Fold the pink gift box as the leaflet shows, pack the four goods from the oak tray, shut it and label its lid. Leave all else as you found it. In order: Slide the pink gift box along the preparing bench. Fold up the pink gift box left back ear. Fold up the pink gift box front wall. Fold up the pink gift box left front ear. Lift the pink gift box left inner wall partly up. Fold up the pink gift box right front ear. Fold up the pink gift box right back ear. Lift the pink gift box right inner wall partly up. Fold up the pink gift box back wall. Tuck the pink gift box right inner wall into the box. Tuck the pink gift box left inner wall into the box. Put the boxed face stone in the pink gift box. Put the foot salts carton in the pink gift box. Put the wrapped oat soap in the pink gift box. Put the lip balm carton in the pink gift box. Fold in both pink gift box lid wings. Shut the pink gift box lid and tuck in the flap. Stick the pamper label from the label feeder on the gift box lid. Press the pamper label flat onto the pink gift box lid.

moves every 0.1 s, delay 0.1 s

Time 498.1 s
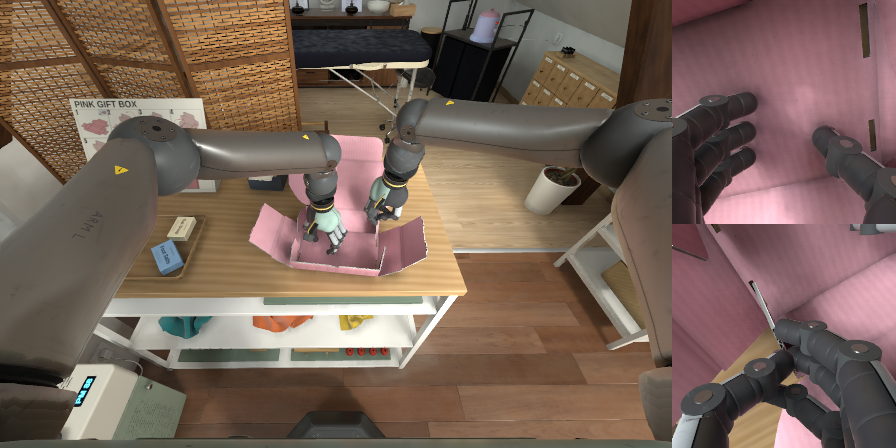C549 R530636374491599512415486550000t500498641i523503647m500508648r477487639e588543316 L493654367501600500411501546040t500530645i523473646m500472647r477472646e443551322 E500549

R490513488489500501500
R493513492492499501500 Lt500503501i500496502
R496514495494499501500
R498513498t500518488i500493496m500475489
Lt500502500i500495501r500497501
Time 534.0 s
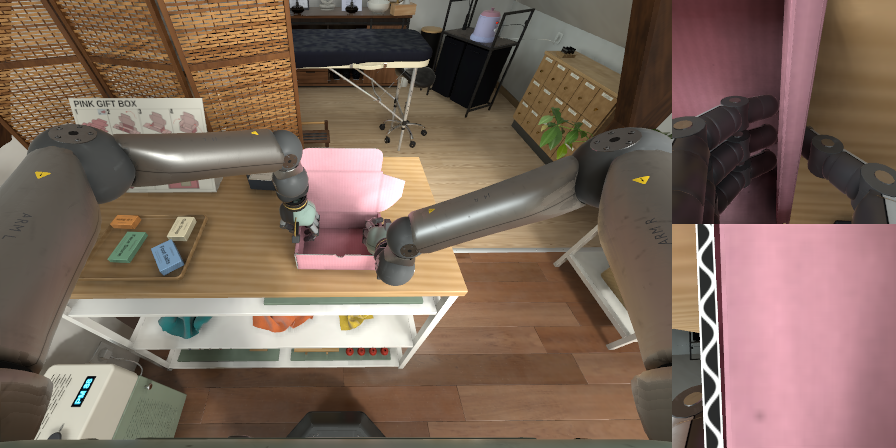C549 R531643370503552586400500504005t500489644i523511645m500511645r477500641e589552315 L477649372501598521400500505010t500515643i523487644m500487644r477488644e420552319 E500549

L500494497516500499500
L500494497519500499500
L500493497519500499500t500498499
L501493497519501499500
L501493498519501499500t500498499
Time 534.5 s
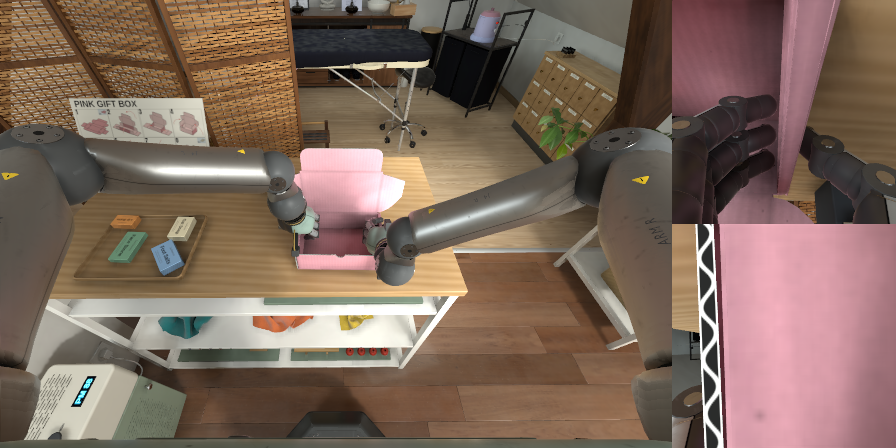C549 R531643370504552586400500504005t500489644i523511645m500511645r477500641e589552315 L477646372502588547400500504010t500515642i523486644m500487644r477487644e412551316 E500549

L501494498519500499500t500497499
L500493498518500499500e496503499
Re496501502 L501493497518500500500e499504499
L501493498517500500500e499505500
L501494498514500499500e500501500
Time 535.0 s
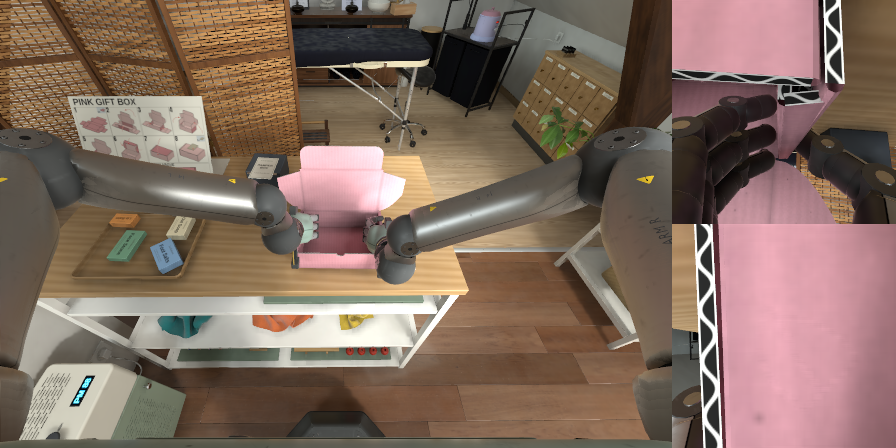C549 R531643370504552586400500504005t500489644i523511645m500511645r477500641e589551315 L477641372503564576400500505010t500514642i523486644m500487644r477487644e408553315 E500549

L500496498512500499500t500497499
L501497499507500500500
L501499500
L501499500
hold
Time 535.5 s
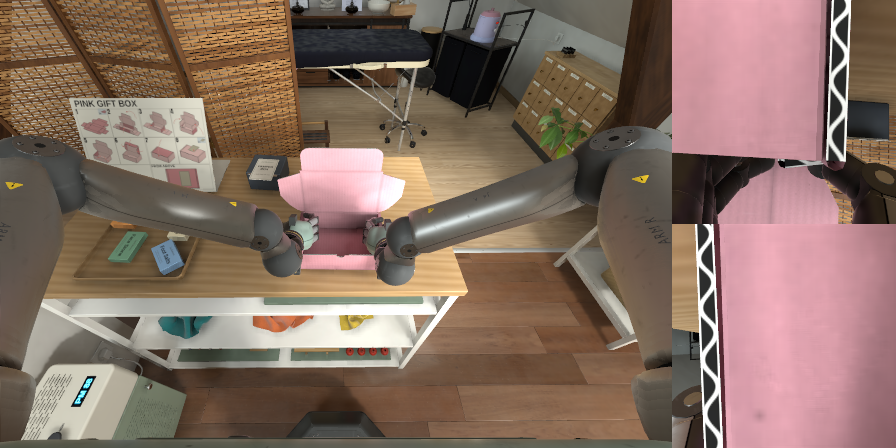C549 R531643370504552586400500504005t500489644i523511645m500511645r477500641e589551316 L477640371504553585400500504010t500514642i523486644m500487644r477487644e409553315 E500549

Lt500504503i500510499m500510499r500510499
Lt500492501i500515493m500516493r500511498
Lt500481494i500516492m500516492r500511497
Lt500480493i500516491m500516491r500506498
hold
hold
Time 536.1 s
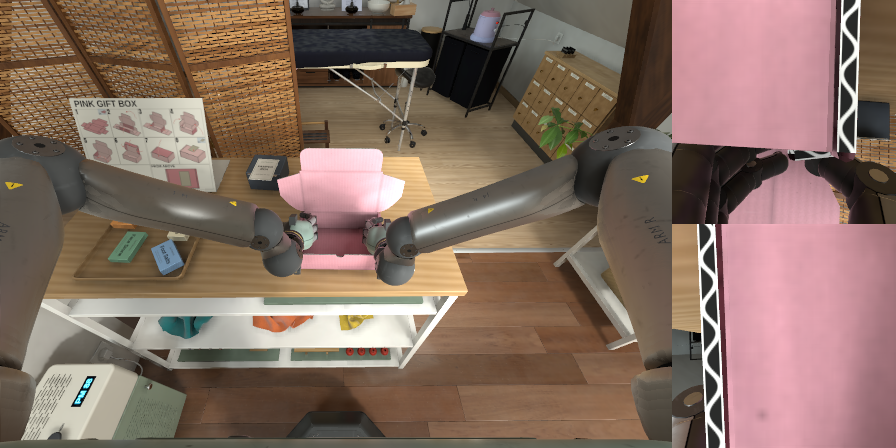C549 R531643370504552586400500504005t500489644i523511645m500511645r477500641e589551316 L477639371504553585400500504003t500514644i523492643m500493643r477498642e409553315 E500549

hold
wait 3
L500504500t500489496i500510496m500510496
L499509500
L499512500500501501500
L499515500m500510495
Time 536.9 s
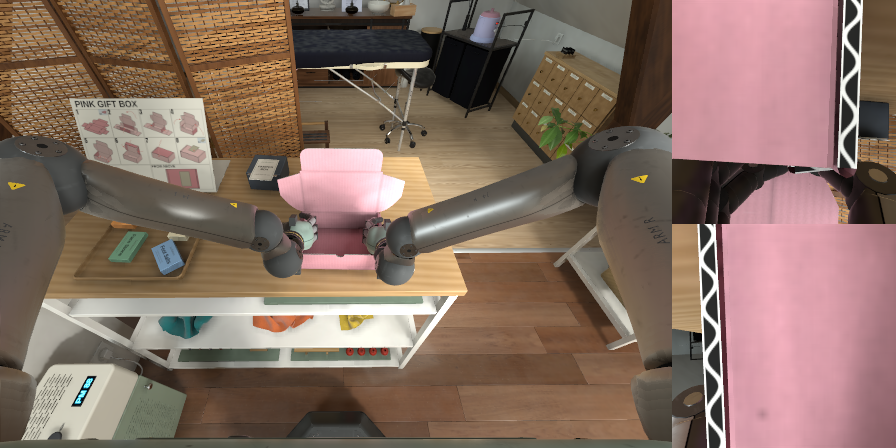C549 R531643370504551586400500504005t500489644i523511645m500511645r477500641e589552316 L477640372504552585400500504004t500514645i523492643m500492643r477499642e409554316 E500549

L499515500i500509495
L499513500t500492497i500506497m500506497
L499512499
L499513499
L499515499
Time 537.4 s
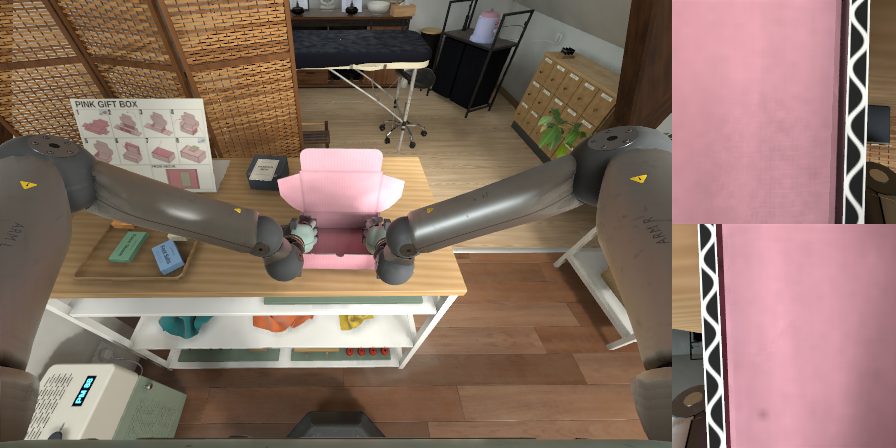C549 R531643371504551586400500504005t500489644i523511645m500511645r477500641e588551317 L478643373504551586400500504005t500515645i523492642m500493643r477500641e411554317 E500549

L498515499
L498515498t500493498m500505498
hold
hold
hold
